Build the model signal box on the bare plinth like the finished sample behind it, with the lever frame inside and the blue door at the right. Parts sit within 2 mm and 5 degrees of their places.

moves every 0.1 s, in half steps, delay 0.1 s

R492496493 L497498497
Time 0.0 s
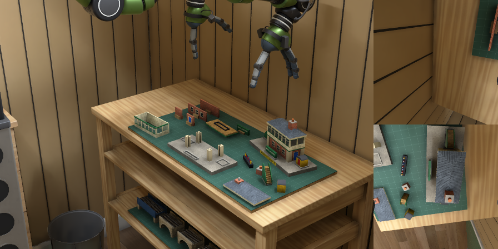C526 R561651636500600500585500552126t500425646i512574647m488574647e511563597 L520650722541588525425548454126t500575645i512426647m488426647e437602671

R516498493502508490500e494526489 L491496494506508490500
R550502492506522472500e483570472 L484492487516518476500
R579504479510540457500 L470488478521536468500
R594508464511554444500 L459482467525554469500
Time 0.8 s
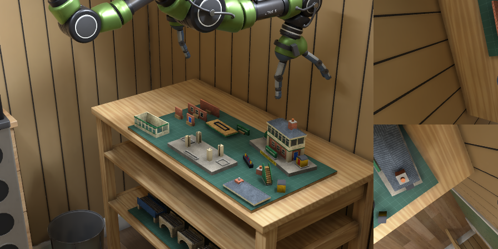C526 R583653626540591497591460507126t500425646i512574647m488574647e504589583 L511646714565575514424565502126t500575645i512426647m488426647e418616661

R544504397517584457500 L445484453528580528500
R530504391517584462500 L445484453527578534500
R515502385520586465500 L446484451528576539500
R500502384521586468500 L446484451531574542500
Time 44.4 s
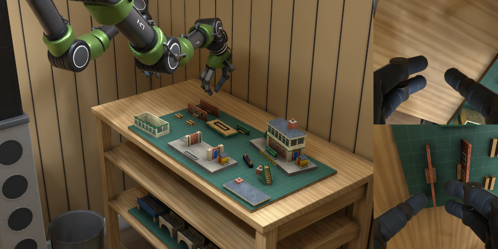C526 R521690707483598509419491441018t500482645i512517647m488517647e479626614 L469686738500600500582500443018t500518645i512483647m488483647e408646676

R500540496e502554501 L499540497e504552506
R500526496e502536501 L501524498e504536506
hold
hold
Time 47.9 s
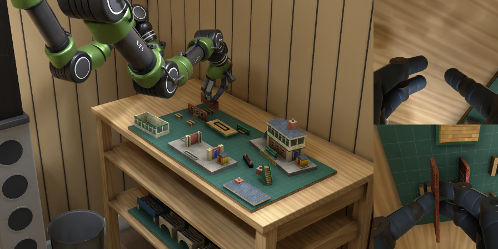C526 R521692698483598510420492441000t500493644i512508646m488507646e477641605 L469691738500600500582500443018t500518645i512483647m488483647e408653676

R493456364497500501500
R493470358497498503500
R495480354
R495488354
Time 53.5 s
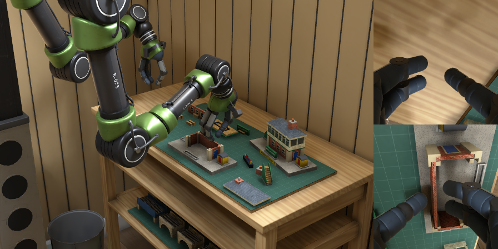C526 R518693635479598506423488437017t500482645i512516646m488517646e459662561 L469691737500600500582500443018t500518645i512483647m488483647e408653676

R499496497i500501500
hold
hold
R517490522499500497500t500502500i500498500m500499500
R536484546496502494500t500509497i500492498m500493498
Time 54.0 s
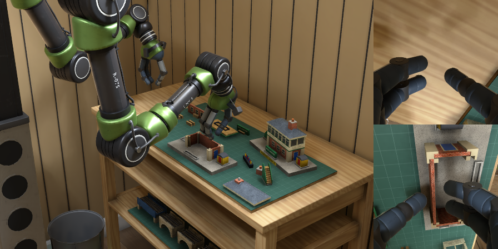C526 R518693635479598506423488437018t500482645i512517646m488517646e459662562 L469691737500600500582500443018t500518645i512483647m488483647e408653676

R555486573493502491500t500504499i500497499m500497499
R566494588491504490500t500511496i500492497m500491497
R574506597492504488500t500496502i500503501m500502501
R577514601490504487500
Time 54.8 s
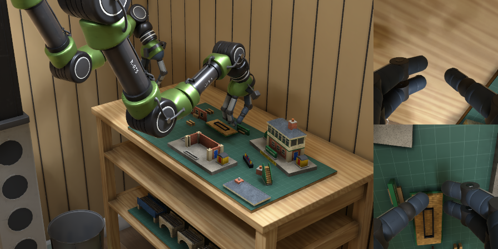C526 R540695662489599497420489441014t500484646i512515646m488515646e479650588 L469691738500600500582500443018t500518645i512483647m488483647e408653676

R536524546497502492500
hold
hold
hold
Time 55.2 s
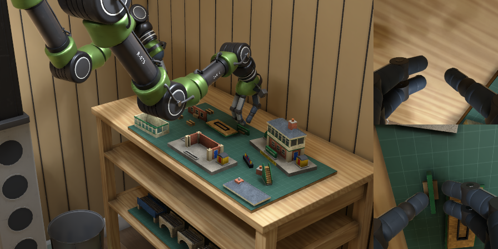C526 R546699669492600495419491442014t500484646i512515646m488515646e482646594 L469691738500600500582500443018t500518645i512483647m488483647e408653676

hold
hold
hold
hold
R501512498
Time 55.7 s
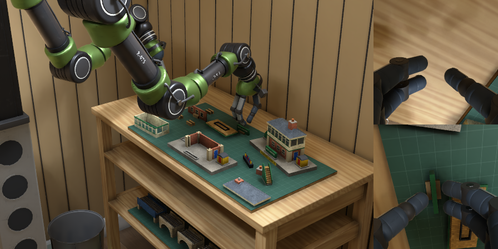C526 R546699670493600495419491442014t500484646i512515646m488515646e482646594 L469691738500600500582500443018t500518645i512483647m488483647e408653676

R503524499
R503534499
R501534498
R499528497
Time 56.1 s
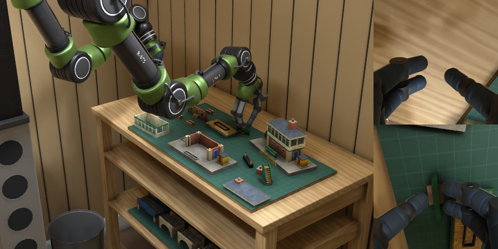C526 R546703670493600495419491442014t500484646i512515646m488515646e482646594 L469691738500600500582500443018t500518645i512483647m488483647e408653676

R499520497
hold
hold
hold
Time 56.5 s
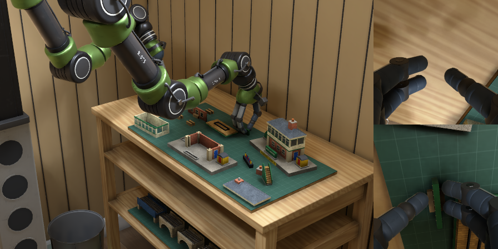C526 R546706670493600495419491442014t500484646i512515646m488515646e482646594 L469691738500600500582500443018t500518645i512483647m488483647e408653676

hold
Rt500504500i500497500m500497500
Rt500505500i500496500m500496500
Rt500505500i500496500
Rt500505500i500496500m500496500
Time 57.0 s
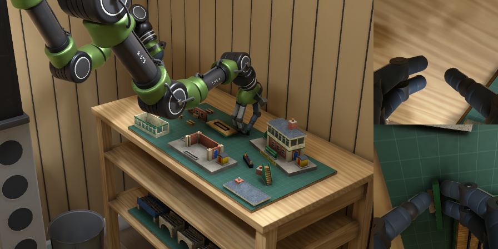C526 R546706670493600495419491442007t500488646i512512646m488512646e482646594 L469691738500600500582500443018t500518645i512483647m488483647e408653676

Rt500505500i500496500m500496500
Rt500501500i500495500m500496500
Rt500503498i500499499m500499499
Rt500506497i500497498m500497498
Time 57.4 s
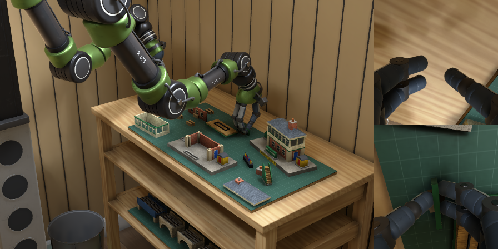C526 R546706670493600495419491442003t500489646i512510647m488510647e482646594 L469691737500600500582500443018t500518645i512483647m488483647e408653676

R499496497t500508497i500496498m500497498
R496474494m500496498
R488450487
R464436465t500505497i500495498m500495498
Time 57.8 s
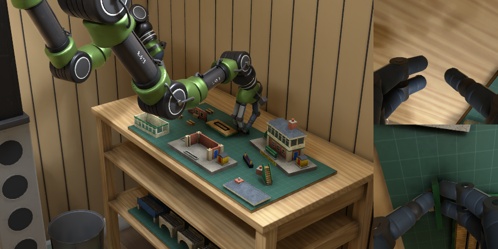C526 R546703669493600495419491442002t500491645i512510647m488510646e482647593 L469691738500600500582500443018t500518645i512483647m488483647e408653676

R440434438
R418440414
R405446403
R399454396
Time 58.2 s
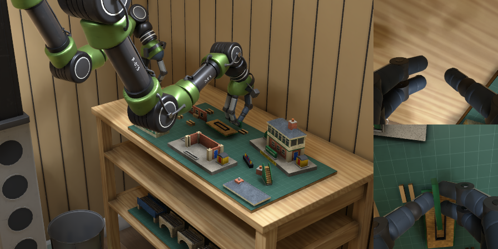C526 R535693659493600496419492442002t500491645i512510646m488510646e473654583 L469691738500600500582500443018t500518645i512483647m488483647e408653676

R398460393
R396470393
R394484392
R397512395
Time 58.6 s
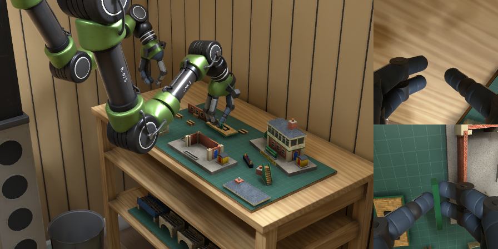C526 R519688643494600496419492442002t500491645i512510646m488510646e461660568 L469691738500600500582500443018t500518645i512483647m488483647e408653676

R404540400
R419560417
R438568433
R460552459
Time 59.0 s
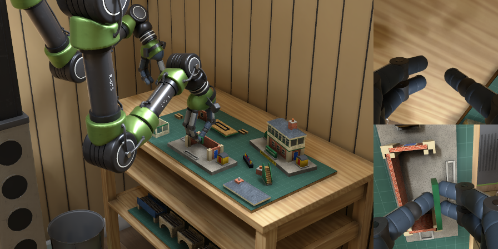C526 R505696629493600495419492442002t500491645i512510646m488510646e450662551 L469691737500600500582500443018t500518645i512483647m488483647e408653677

hold
hold
hold
hold
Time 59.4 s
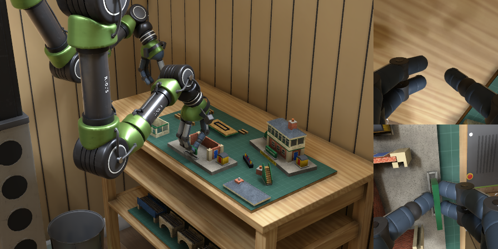C526 R503700627493600495419491442002t500491645i512510646m488510646e447662548 L469691738500600500582500443018t500518645i512483647m488483647e408653677

hold
R500504496498502499500
R501508496498504499500
R501512498
R503512499498502499500
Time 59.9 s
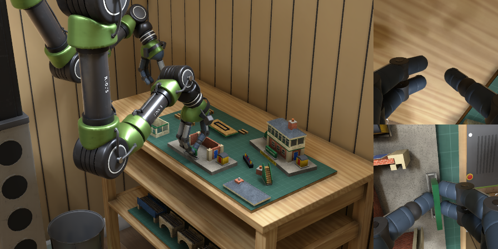C526 R503701626493600494418491443002t500491645i512510646m488510646e447662548 L469691737500600500582500443018t500518645i512483647m488483647e408653676

R501510498
R501510498
R498510499
R498508499
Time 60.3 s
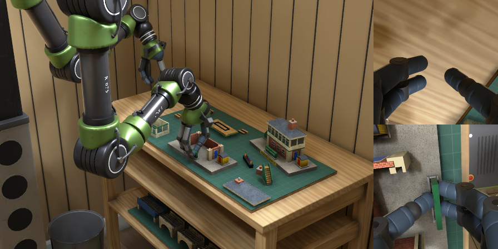C526 R503703626493600494418491443002t500491645i512510646m488510646e447662548 L469691737500600500582500443018t500518645i512483647m488483647e408653677

R499506497
Rt500505499i500495498
hold
hold
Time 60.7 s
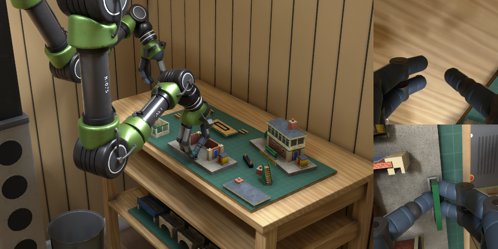C526 R503703627493600494418491443002t500491645i512510646m488510646e447662548 L469691737500600500582500443018t500518645i512483647m488483647e408653677

R499500497t500502499i500497499m500498499
R499498497t500500499i500500501m500499500
Rt500498499i500502500m500502500
R498492499t500497500i500503500m500503500
R500468504t500496500i500504500m500504500
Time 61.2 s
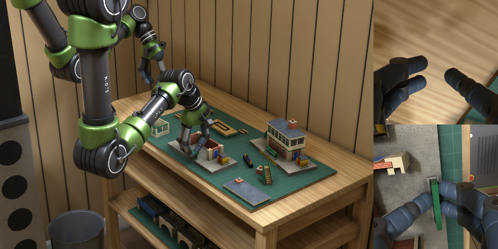C526 R503703626493600494418491443006t500488645i512511646m488512646e447662548 L469691737500600500582500443018t500518645i512483647m488483647e408653677

R500440515t500494500i500505500m500505500
R503426546t500495500
R507428580i500503500
R509444609
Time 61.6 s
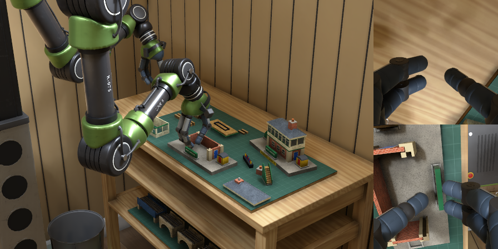C526 R503694632493600494418491443016t500483645i512516646m488516646e451662554 L469691737500600500582500443018t500518645i512483647m488483647e408653676

R511462625
R510478633m500501501
R511490637502498501500
R511498637t500499500
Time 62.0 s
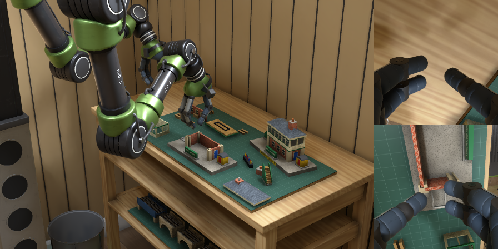C526 R506689653493600493418490443018t500482645i512517647m488517647e460660572 L469691738500600500582500443018t500518645i512483647m488483647e408653676

R511502637
R511508637
R511512637
R510516635
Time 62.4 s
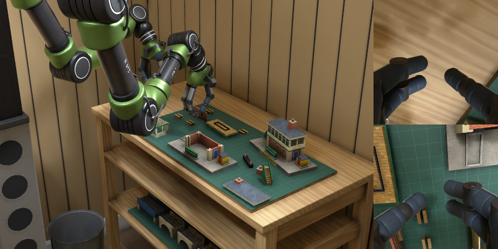C526 R508691675493600493419490443019t500482645i512517647m488518647e465653590 L469691738500600500582500443018t500518645i512483647m488483647e408653676

R509518630
R510522618504498500500
R509522598
R505518564
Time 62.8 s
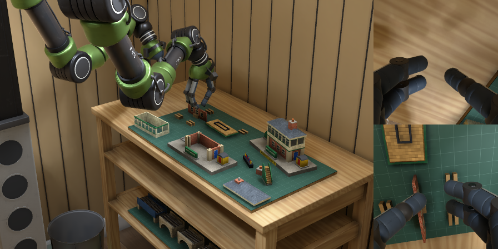C526 R510694695493600494419490442019t500481645i512517647m488518647e470642607 L469691738500600500582500443018t500518645i512483647m488483647e408653676

hold
hold
hold
hold
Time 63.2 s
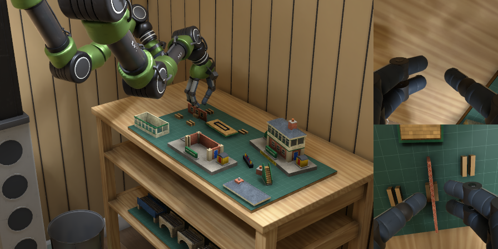C526 R510696699493600495419491442019t500481645i512517647m488518647e470640610 L469691738500600500582500443018t500518645i512483647m488483647e408653676

hold
R501512498500502500500
R503524499
R503532499
R501532496
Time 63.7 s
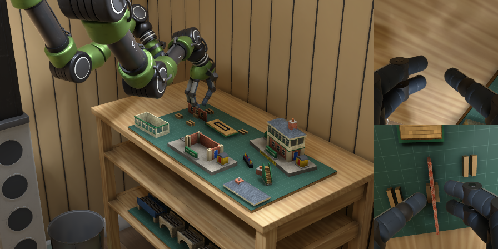C526 R510698700493600495419491442019t500481645i512517647m488518647e471639611 L469691738500600500582500443018t500518645i512483647m488483647e408653676

R501526496
R500520496
hold
hold
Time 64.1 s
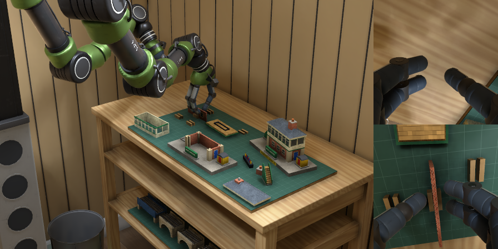C526 R510702700493600495419491443019t500481645i512517647m488518647e471639611 L469691738500600500582500443018t500518645i512483647m488483647e408653676

hold
hold
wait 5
Rt500504501i500495500m500494500
hold
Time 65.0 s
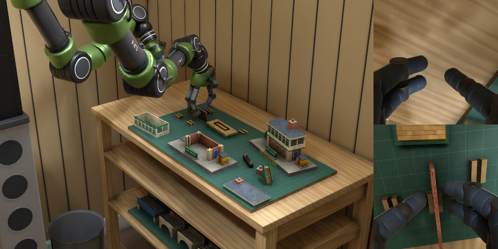C526 R510703699493600495419491443017t500482645i512516647m488517647e471639611 L469691738500600500582500443018t500518645i512483647m488483647e408653676

Rt500505500i500495500m500494500
Rt500506500i500495500m500494500
Rt500506500i500495500m500494500
Rt500506500i500495500m500494500
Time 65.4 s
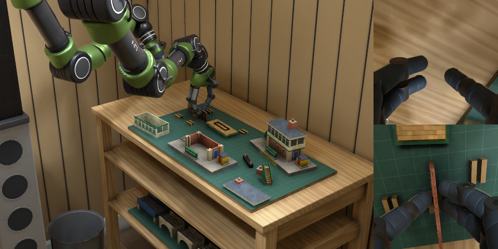C526 R510703699493600495419491443003t500489646i512510647m488509647e471639611 L469691738500600500582500443018t500518645i512483647m488483647e408653676

Rt500506500i500495500m500495500
Rt500507497i500495498m500494497
Rt500519489i500486492m500484491
Rt500529480i500477486m500476485
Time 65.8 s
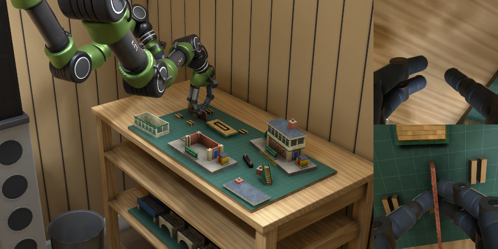C526 R510703699493600495419491443000t500492646i512508647m488507647e471639611 L469691738500600500582500443018t500518645i512483647m488483647e408653676

R500486494t500531478i500475485m500474484
R500464489t500530480m500474485
R499446470t500529480
R500440440
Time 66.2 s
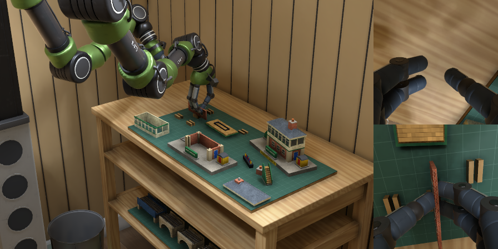C526 R510699698493600495419491443000t500493644i512508646m488507646e470640609 L469691738500600500582500443018t500518645i512483647m488483647e408653676

R498444405
R499450382
R497456370499500502500
R497460364
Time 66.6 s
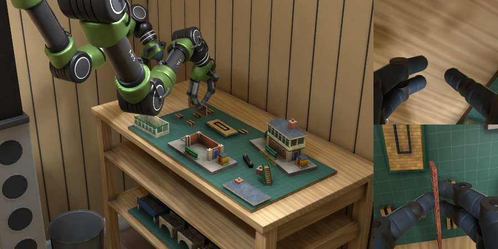C526 R510691683493600496419492443000t500493644i512508646m488507646e468650596 L469691737500600500582500443018t500518645i512483647m488483647e408653676

R496464361
R497468359497500501500
R497474359
R498484357497500503500
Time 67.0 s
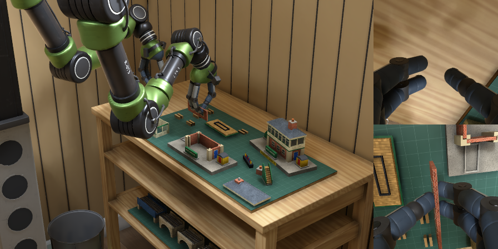C526 R510685661492600495419491443000t500493644i512508646m488507646e464657580 L469691738500600500582500443018t500518645i512483647m488483647e408653676

R498494357
R498504357
R497514370497498501500
R498522385
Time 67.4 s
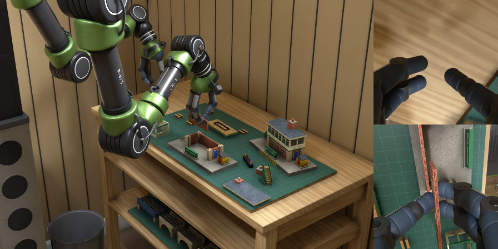C526 R509686639491599494419490443000t500493644i512508646m488507646e458661564 L469691737500600500582500443018t500518645i512483647m488483647e408653676

R497522415
R499516448
hold
Rt500528481
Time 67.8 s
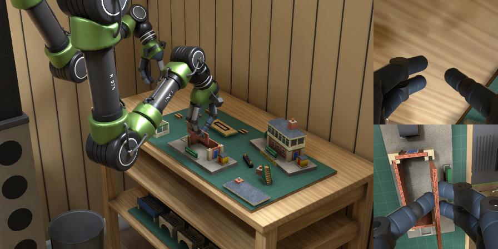C526 R509688629491599494419489442000t500493644i512508646m488507646e453662556 L469691737500600500582500443018t500518645i512483647m488483647e408653677

hold
hold
hold
R499500497494498498500
R500504500491496496500
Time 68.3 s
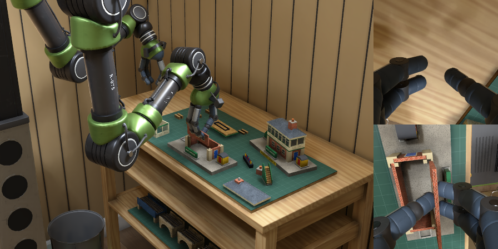C526 R509689628491599493419489442000t500493644i512507646m488507646e453662556 L469691737500600500582500443018t500518645i512483647m488483647e408653676

R499508502491496496500
R499510502493498497500
R497510501
R497508501
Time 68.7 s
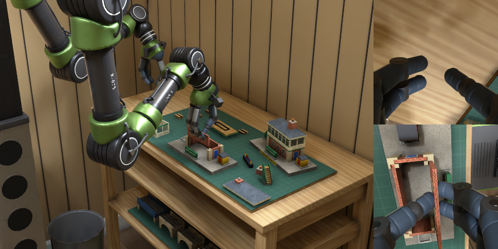C526 R509690629493599488420487441000t500493644i512507646m488507646e454662558 L469691738500600500582500443018t500518645i512483647m488483647e408653676

R498508499504500501500
R499510497505500504500
R500510494509500506500
R502510494509500506500
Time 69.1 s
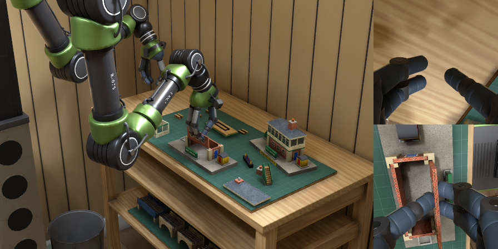C526 R509691629492599489420487441000t500493644i512507646m488507646e453662557 L469691737500600500582500443018t500518645i512483647m488483647e408653676

R502506494
hold
hold
hold
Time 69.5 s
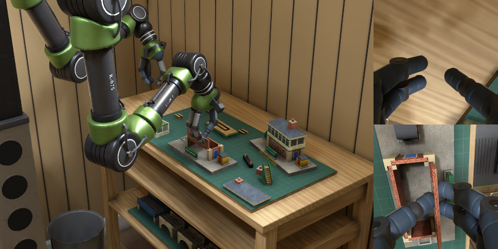C526 R509693629490599493420488441000t500493644i512507646m488507646e453662556 L469691737500600500582500443018t500518645i512483647m488483647e408653676

R499506497t500528482i500475485m500473484
R499516497
R499526497
R499532497
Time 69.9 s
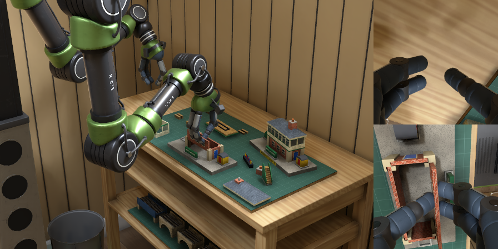C526 R509695629490599493420488441000t500493644i512507646m488507646e452662555 L469691737500600500582500443018t500518645i512483647m488483647e408653676

R499532497
R499528497
R499520497
hold
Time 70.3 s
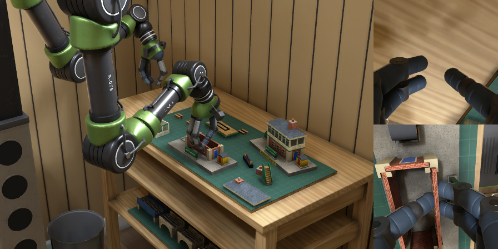C526 R509699629490599493420488441000t500493644i512507646m488507646e451662554 L469691737500600500582500443018t500518645i512483647m488483647e408653676

R501506498
hold
hold
hold
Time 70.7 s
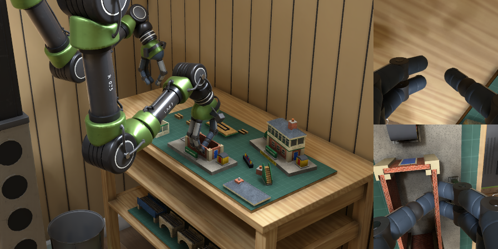C526 R509700629490599493420488441000t500493644i512507646m488507646e451662554 L469691737500600500582500443018t500518645i512483647m488483647e408653676

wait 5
Rt500515493i500486494m500485493 L524494473500504500500t500509500i500491500m500491500
R499498497t500501500i500499500m500499500 L548492448500510500500t500517500i500483500m500483500
Rt500499500i500501500m500501500 L574492421500516500500t500524500i500476500m500476500
R499492497t500498500i500503500m500503500 L588494406502518501500t500526500i500473500m500473500
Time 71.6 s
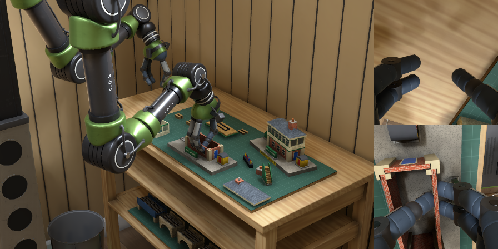C526 R509700629490599493420488441001t500491645i512509647m488508647e451662554 L475691732500600500580500440048t500533646i512469647m488469647e410653675

R501470496t500497499i500503499m500503499 L596498396500520500500t500527500i500472500m500472500
R508446490500504500500t500493500i500507500m500508500 L598504392500520500500t500526500i500473500m500473500
R532438472503512499500t500493500i500506500m500507500 L599508390500522500500t500525499i500475499m500475499
R558444450504520495500m500505500 L598510392500520500500t500517499m500483499
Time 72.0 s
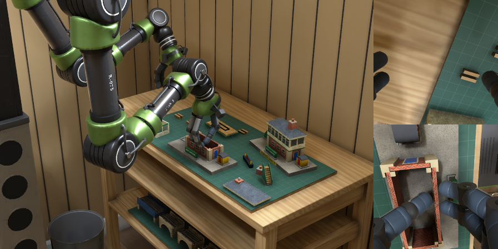C526 R511694627490599493419488442013t500485645i512515646m488515647e452662555 L490691715500600500573501431115t500566646i512435647m488435648e416653670

R580458433505526493500 L598512392500522500500
R593472422503530493500 L600514393500520500500
R597482418504532491500 L601516391500520500500i500499500
R599490416504534491500 L600520393500520500500
